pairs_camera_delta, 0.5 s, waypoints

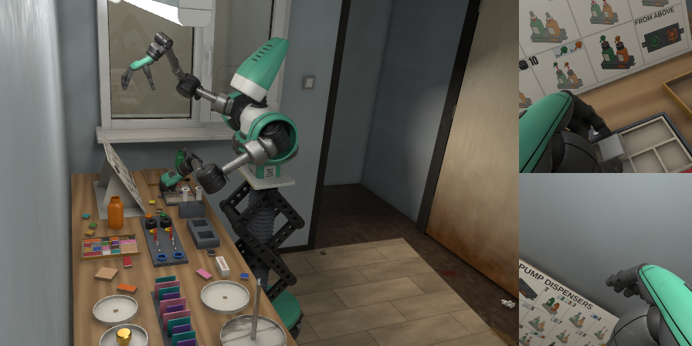R -511 -364 1947, -8 93 36, -94 4 -33, 96, tips 15 -12 123, 21 106 124, 4 106 125, -13 107 122, -28 104 102. L -438 78 2184, -20 70 68, 93 -8 36, 16, tips 15 -25 125, 15 -68 126, 7 -45 63, -11 -43 56, -22 -41 51. Base. Camera 933, 9 -93 -36

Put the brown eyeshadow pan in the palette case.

R: position x=+0 y=+0 z=+0 thumb thumb_x=+0 thumb_y=+0 thumb_z=+0 | L: position x=+3 y=-11 z=-45 rotation rx=-4.2 ry=+2.5 rz=-0.6 grip=+16 thumb thumb_x=+1 thumb_y=+10 thumb_z=+0 index index_x=+0 index_y=-11 index_z=-1 middle middle_x=+0 middle_y=+1 middle_z=+9 ring ring_x=+0 ring_y=+3 ring_z=+7 little little_x=+1 little_y=+2 little_z=+6
